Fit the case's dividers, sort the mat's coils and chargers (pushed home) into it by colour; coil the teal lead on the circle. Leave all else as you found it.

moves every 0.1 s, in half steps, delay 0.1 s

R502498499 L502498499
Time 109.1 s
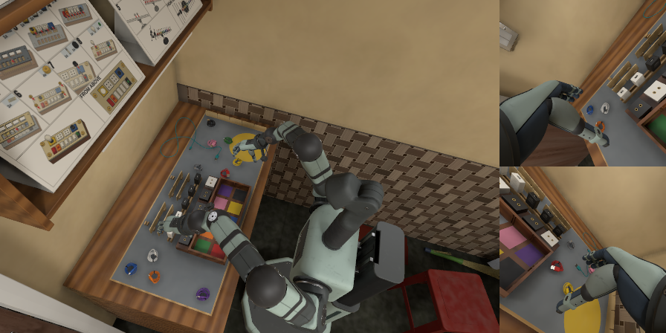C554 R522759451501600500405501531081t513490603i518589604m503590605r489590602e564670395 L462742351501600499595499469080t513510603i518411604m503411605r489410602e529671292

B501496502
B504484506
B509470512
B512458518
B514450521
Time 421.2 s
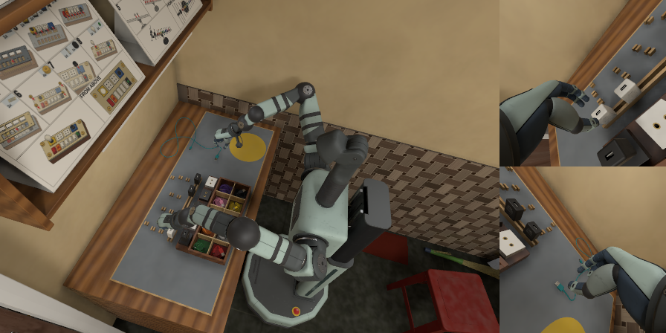C554 R495766470500600500402501521011t513523604i513557605m505536562r492533556e578695490 L449779371501600500596499472033t512483605i520438605m505438605r492466556e517686329

L501532497500498500500
L499536498
L500534500
L502530499
L503526497
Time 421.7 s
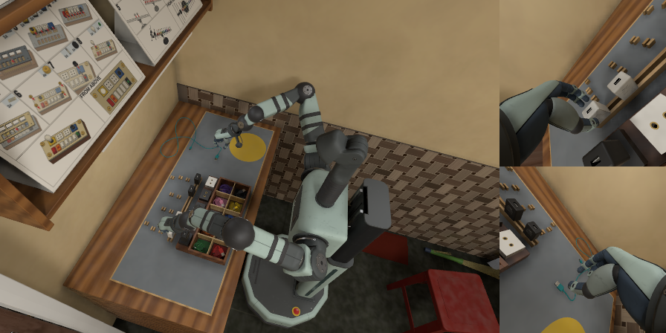C554 R495766470501600500402501521011t513523604i513557605m505536562r492533556e578695490 L449787371501600500596499472033t512483605i520438605m505438605r492466556e514690330

L503516497
hold
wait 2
Lt501495500i500504500m500503500
Lt501493500i500505500m500505500
Li500505500
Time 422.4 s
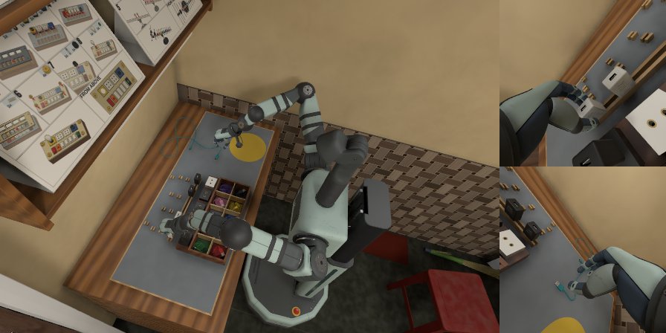C554 R495766470500600500402500521011t513523604i513557605m505536562r492533556e578695490 L449790371501600500596499472031t512483605i520439605m505438605r492466556e512692331

Lt500494500i500505500m501505500
Lt500495500i500505500m501505500
Lm500505500
Lt500495498i499502499m500501499
Lt501488496i499505498m499504498r500500498
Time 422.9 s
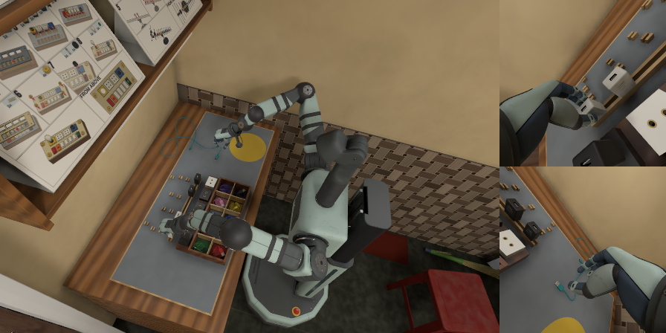C554 R495766470500600500402501521011t513523604i513557605m505536562r492533556e578695490 L449790371501600500596499472019t513476605i521445606m506445606r492466556e512692331

Lt502482494i498508498m500506497
Lt502482494i499509498m500508497r500500497
hold
Li499510497r500500498
Lr500500498
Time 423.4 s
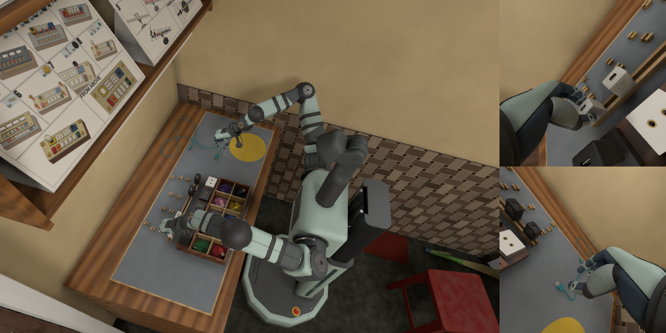C554 R495766470501600500402501521011t513523604i513557605m505536562r492533556e578695490 L449790371501600500596499472017t513474604i520445606m506444605r492466553e512692331

Lr500500498
L502486499
L502462499m499508497r500500498
L504440499
L504428499
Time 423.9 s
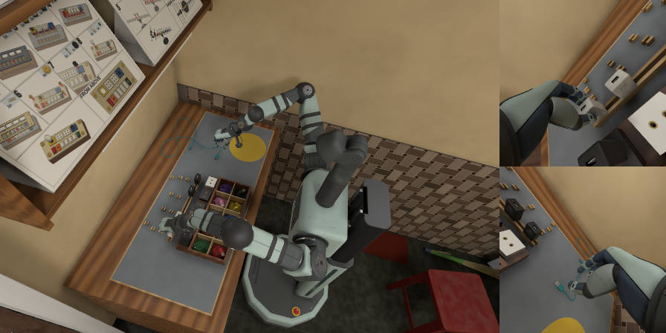C554 R495766470501600500402501521011t513523604i513557605m505536562r492533556e578695490 L449786371501600500596499472017t513474604i520445606m506445605r492466550e514690331

L516434515r500499498
L537454542498500501500
L558478551
L571494542
L571504524r500499499
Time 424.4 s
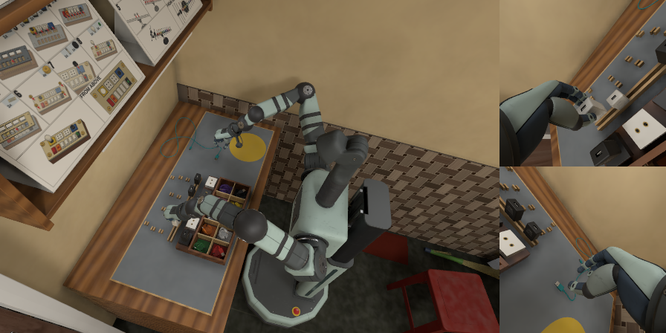C554 R495766469501600500402501521011t513523604i513557605m505536562r492533556e578695490 L456773378500600499596500472017t513474604i520445606m505445605r492465548e522681334

L559508508
L540512500
L523516498
L510514498
L504510499
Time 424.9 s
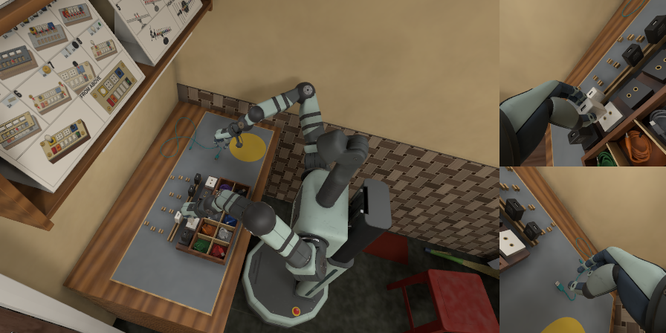C554 R495766469500600500402500521011t513523604i513557605m505536562r492533556e578695490 L470775382500600499596500473017t513474604i520445606m505445605r492464547e526678337

L501506497
hold
hold
hold
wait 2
L501500497503502501500
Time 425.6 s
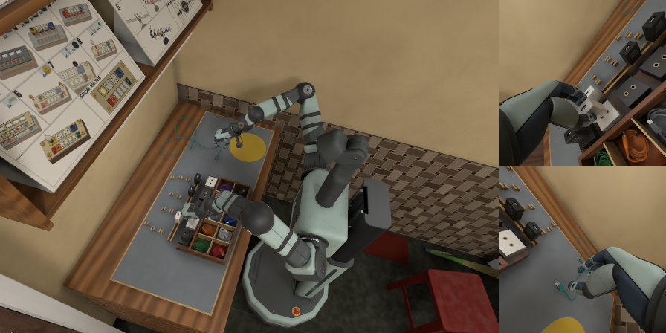C554 R495766470500600500402501521011t513523604i513557605m505536562r492533556e578695490 L470777382500600499596499473017t513474604i520445606m505445605r492464547e525678337

L501502497505502502500
L500504496
L501504497
L502506499
L502508499
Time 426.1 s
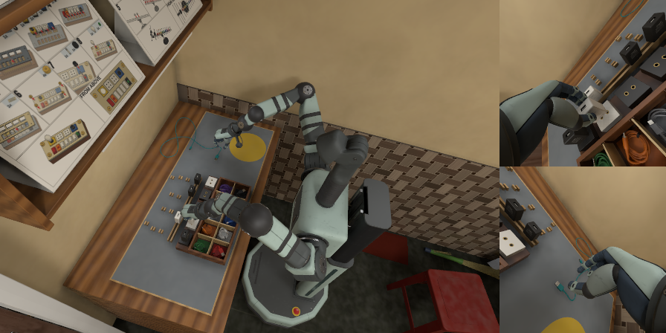C554 R495766469500600500402501521011t513523604i513557605m505536562r492533556e578695490 L469778382499600502596501472017t513474604i520445606m505445605r492464547e524679336

L501506497
hold
hold
L503508497t502480493i498511496m499510496
L504520499t503470487i497516494m499515493
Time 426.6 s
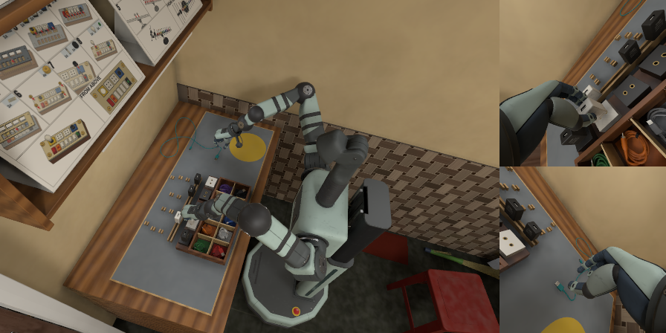C554 R495766470500600500402501521011t513523604i513557605m505536562r492533556e578695490 L469780382499600501596501472017t513474604i520445606m505445605r492464547e524680337

L504528499t504469485i498517494
L501532497t504468485i498517494m500515493e478524504
L500532496
L502532495
hold
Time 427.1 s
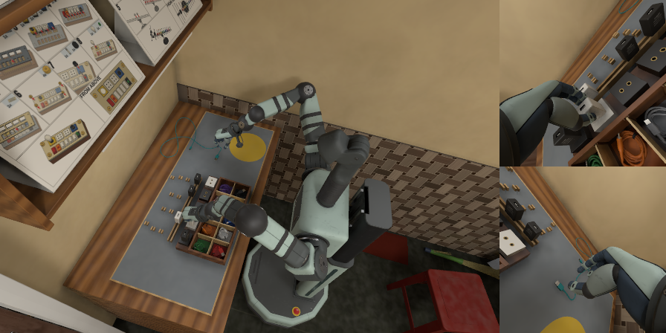C554 R495766470500600500402500521011t513523604i513557605m505536562r492533556e578695490 L469784382498600502596502472015t513474604i520446605m506446604r492464547e521683337

L503524497
L503514497
L503502497
L503498497
L503494497
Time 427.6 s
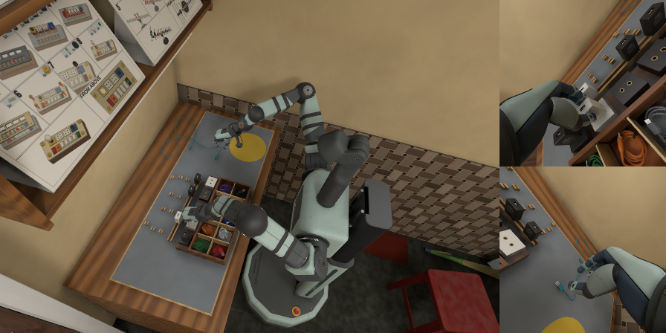C554 R495766470501600500402501521011t513523604i513557605m505536562r492533556e578695490 L469783382499600502596501472016t513474604i520446605m506446604r492464547e521682337

hold
hold
hold
Rt500496501i500505501m500500504
Rt499486502i500514502m499501517
Rt500475501i502524501m498524537
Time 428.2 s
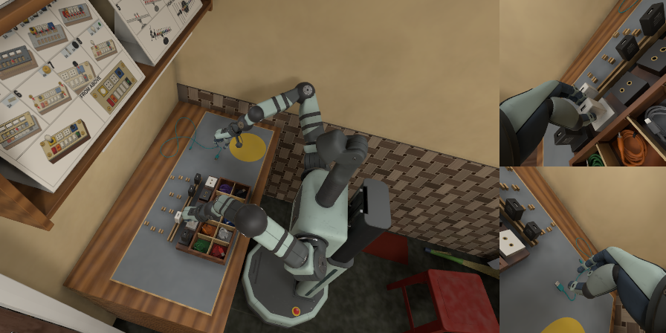C554 R495766470501600500402501521012t513522605i513558606m505536563r492533556e578695490 L470783382500600501596501472016t513474604i520446605m506445605r492464547e521682337

Rt500472498i505526498m499544538
Rt500480497i504518497m500546524
Rt500489497i505509497m502532507
Rm502517500
hold
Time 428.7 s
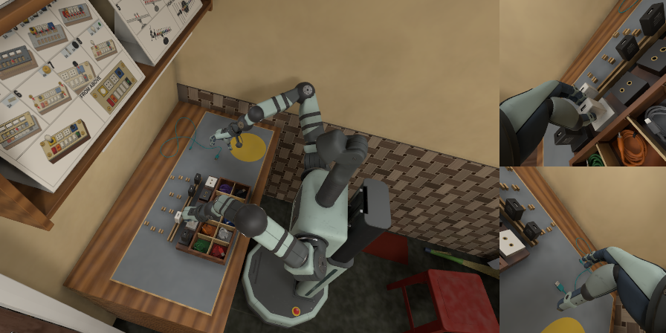C554 R495766470501600500402501521081t512491604i518587605m504582606r492533556e578695490 L470783382499600501596501472016t513474604i520446605m506445605r492464547e522682337

Ri501501500
Rt500508501i500492501m500496499 Lt501483494i499509497m499508497
Rt500512502i500488502m500491500 Lt501500500i500501500m500501500
Rt500514501i500487501m500489500 Lt500501500i500499500m500499500
Rt500512500i500489500m500489500
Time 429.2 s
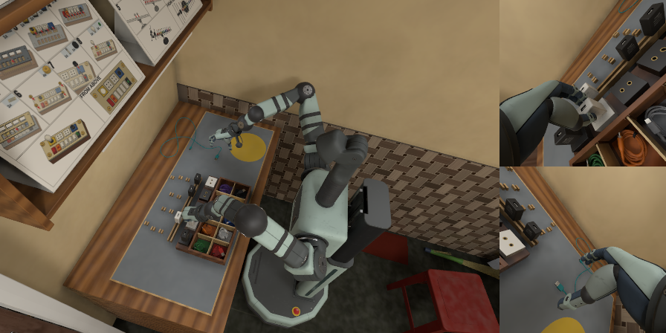C554 R495766470501600500402501521075t513496604i520582605m506585605r492533556e578695490 L470783382499600501596501472017t513475605i520445605m506445605r492464547e522682337

Rt500511500i500489500m500489500 Lt500500499i500499500m500499500
Rt500510500i500489500m500489500
Ri500494500m500489500 Lt500505500i500496500m500496500
Rt500505500i500495500m500493500 Lt499509500i499493499m500493499r500501504
Rt500503500i500496500m500495500 Lt499507500i499495499r500502506
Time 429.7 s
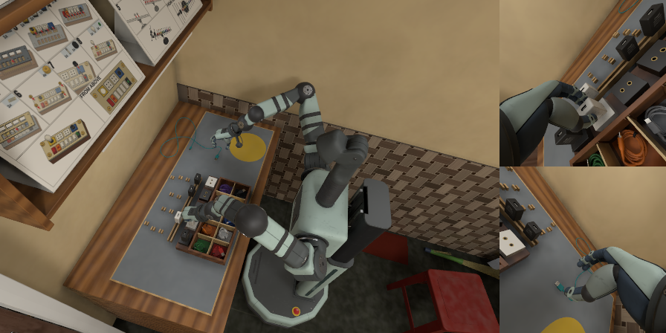C554 R495766470500600500402501521042t513512605i520565606m505568605r492533556e578695490 L470783382499600501596501472022t513477604i520442606m506442605r492464547e522682337

Rt500503500m500496500 Lt500503500i500498500m499497500r500502507
Rt500503500m500498500 Lm499501500
Rt500501500 Lr500500503
Rt500501500m500499500 Li500501500
hold
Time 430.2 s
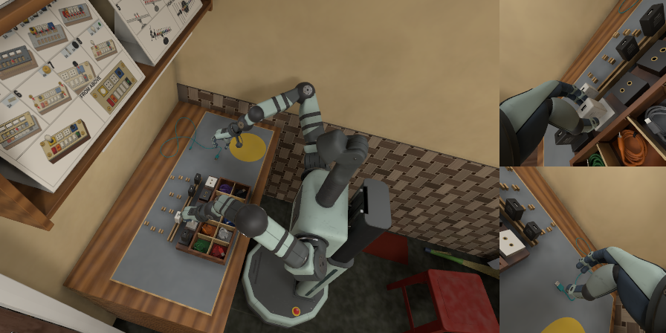C554 R495766470501600500402501521033t513516605i520561606m505562605r492533556e578695490 L470783382499600501596501472032t513483604i520438605m505438605r492466555e522682337

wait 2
R496500484
R484502463 Lm500500501
R469504435500502500500 L501486497
R456506407 L501462497
R449508389500502500500 L499448479
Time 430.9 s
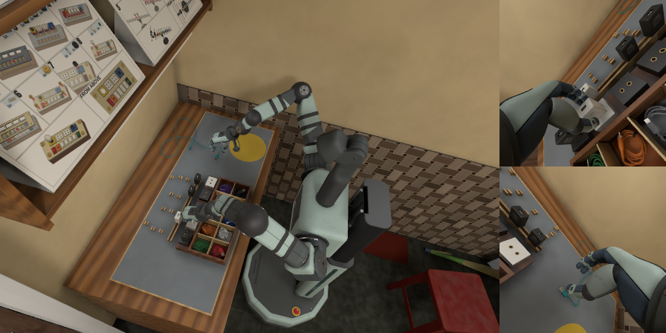C554 R491767462501600500402501522032t513517605i520561606m505561605r492533556e571691485 L470782382499600501596501472032t513483604i520438605m505438605r492466555e522681336

R445510384498502501500 L495450448500498500500
R445510382498504501500e409496411 L493462415500496500500
R445510382e415506406 L491474390500496500500
R445510382501502502500e423512399 L489482376499494498500
R445508384501502502500 L488486372497494499500
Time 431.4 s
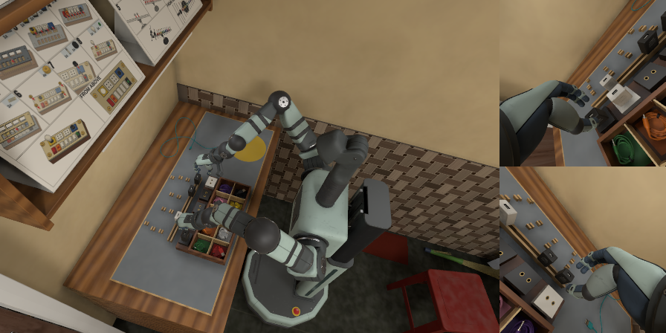C554 R476769432501600500403501524032t513517605i520561606m505561605r492533556e547687461 L468771366499600501597501474032t513483604i520438605m505438606r492466555e529674321

R447508388500504500500 L489484376497496499500
R446510390 L492484381497496499500
R451510399498502501500 L492488400497496499500
R459508413499502503500 L493490426498496501500
R469510435 L496492456
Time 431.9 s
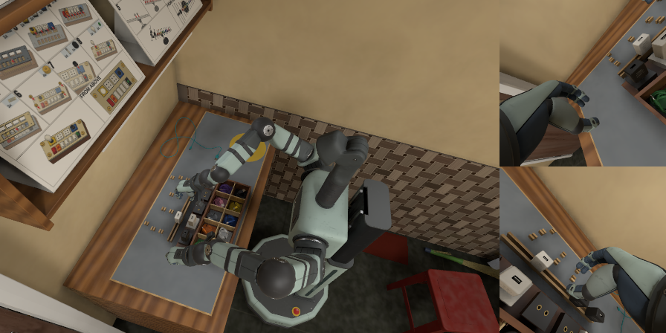C554 R460772401501600500404501527032t513517605i520561606m505561605r492533556e533694431 L465768333501600500598499478032t513483604i520438605m505438606r492466555e537675297

R479518457 L501494485
R489522476498502501500
R495522491 L503498503
R499516498
R502508499
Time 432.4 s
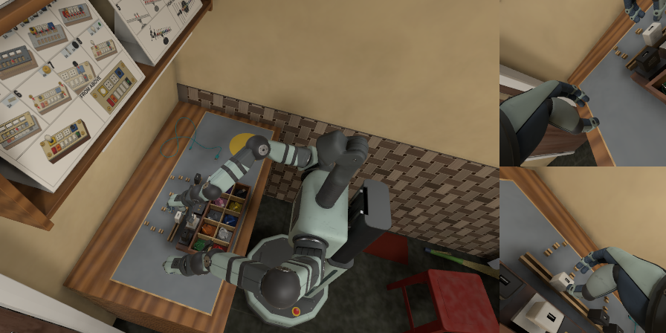C554 R454777389500600500404501529032t513517605i520561606m505561605r492533556e529702418 L465767327500600500598500479032t513483604i520438605m505438606r492466555e539675294

R503504501
hold
hold
hold
hold
hold
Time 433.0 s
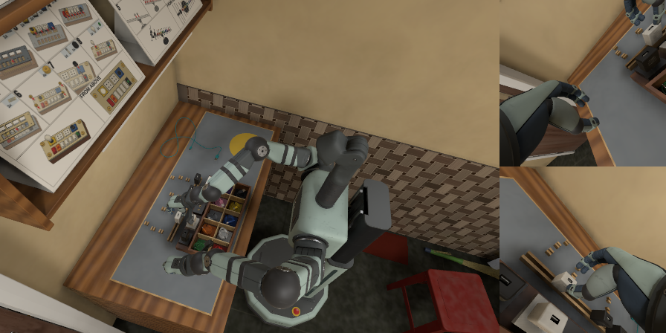C554 R454779389500600500404500528032t513517605i520561606m505561605r492533556e529703418 L465767327500600500598500479032t513483604i520438605m505438606r492466555e539675293

hold
hold
R504498505 L501498504
L502498506
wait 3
R504514505
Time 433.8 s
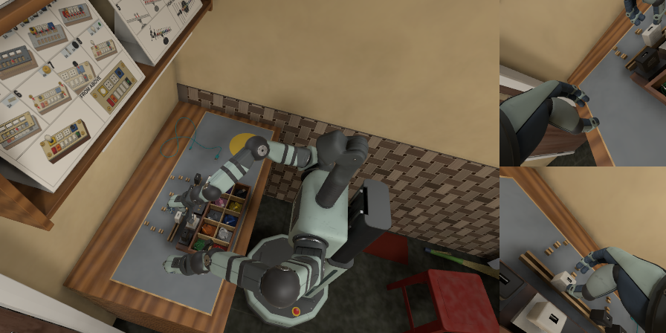C554 R454779390500600500404500528032t513517605i520561606m505561605r492533556e529703419 L465767327500600500598500479032t513483604i520438605m505438606r492466555e539675294

R503530507
R501534508500498500500
R500530506 L503498501
R503530503
R503526501
